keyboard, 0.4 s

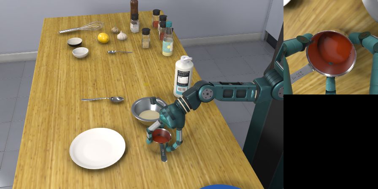R 62 815 796, -38 92 -7, 83 38 40, 71, tips 0 -42 152, 39 22 152, -39 22 152. Camera 1749, 0 61 80, 100 0 0

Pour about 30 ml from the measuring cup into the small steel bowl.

> a3 r41 w12 i2 e1 l5 x16 index -1 1 0
